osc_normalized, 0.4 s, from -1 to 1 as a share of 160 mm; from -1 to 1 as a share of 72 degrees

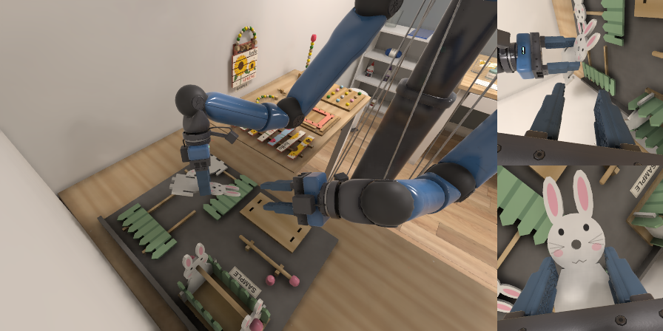R 601 -365 940, 21 30 -93, 64 67 36, 56. L 582 -177 1028, 15 -86 -49, 36 51 -78, 36. Base. Camera 877 -35 1438, -58 -40 -70, -61 79 5

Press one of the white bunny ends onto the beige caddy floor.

[-0.172, 0.123, 0.065, 0.308, 0.099, -0.417, 0.02, 0.053, -0.281, -0.161, 0.003, -0.005, 0.006, 0.23, 0.000, 0.000, 0.000]
